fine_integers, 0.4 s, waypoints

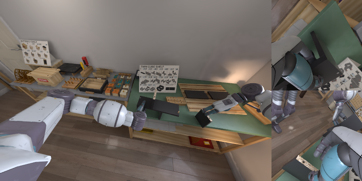R 582 -475 157, 16 7 -98, -32 95 2, 42, tips 22 27 154, 30 89 155, 6 89 155. L 605 23 125, 98 -18 0, 0 0 100, 10, tips 22 -40 153, 29 -71 155, 6 -71 153. Base. Camera 131 14 754, 70 12 -71, 17 -99 0
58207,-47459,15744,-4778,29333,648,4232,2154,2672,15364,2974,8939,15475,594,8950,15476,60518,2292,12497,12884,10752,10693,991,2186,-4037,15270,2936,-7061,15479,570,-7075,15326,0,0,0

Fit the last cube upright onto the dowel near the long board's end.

58110,-47350,14228,-4607,29379,657,3047,2154,3272,15364,2974,8338,15475,594,8350,15476,60486,2280,12595,12888,10705,10601,0,2290,-5552,14787,2903,-6278,15179,613,-6393,15031,7,-10,0
